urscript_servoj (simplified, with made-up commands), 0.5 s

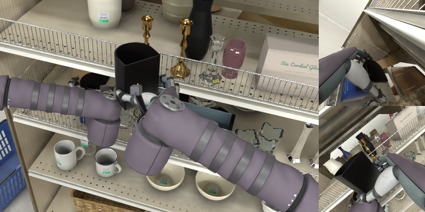R joints 56 58 113 132 55 -74 -30, 544 -28 1135, 61 73 -31, 76 -65 0, 86, tips 15 -7 140, 20 94 141, 4 94 140, -13 95 136, -27 92 121. L joints 26 63 59 102 31 -102 11, 732 174 946, 97 4 -24, 5 -100 3, 114, tips 15 25 137, 21 -109 141, 4 -110 140, -13 -110 136, -28 -110 119. Torso joints 461. Camera -98 -236 1677, 73 18 -66, 28 -96 6
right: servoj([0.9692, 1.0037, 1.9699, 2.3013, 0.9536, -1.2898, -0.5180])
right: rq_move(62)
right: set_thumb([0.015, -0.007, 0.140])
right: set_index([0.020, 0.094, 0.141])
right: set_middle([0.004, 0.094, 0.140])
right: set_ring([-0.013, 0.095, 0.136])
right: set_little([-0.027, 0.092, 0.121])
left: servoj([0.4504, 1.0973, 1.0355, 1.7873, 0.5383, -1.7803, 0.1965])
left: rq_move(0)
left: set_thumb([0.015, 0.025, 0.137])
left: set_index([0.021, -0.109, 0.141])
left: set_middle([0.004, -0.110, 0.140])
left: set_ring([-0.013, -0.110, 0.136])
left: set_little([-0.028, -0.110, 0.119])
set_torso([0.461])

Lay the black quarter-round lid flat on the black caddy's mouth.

right: servoj([0.9699, 1.0041, 1.9708, 2.3018, 0.9529, -1.2890, -0.5175])
right: rq_move(95)
right: set_thumb([0.017, 0.019, 0.141])
right: set_index([0.020, 0.079, 0.140])
right: set_middle([0.004, 0.087, 0.140])
right: set_ring([-0.013, 0.091, 0.136])
left: servoj([0.4480, 1.1004, 1.0334, 1.7796, 0.5365, -1.7754, 0.1937])
left: rq_move(3)
left: set_thumb([0.018, 0.016, 0.139])
left: set_index([0.021, -0.099, 0.142])
left: set_middle([0.004, -0.117, 0.140])
left: set_ring([-0.013, -0.117, 0.135])
left: set_little([-0.030, -0.115, 0.116])
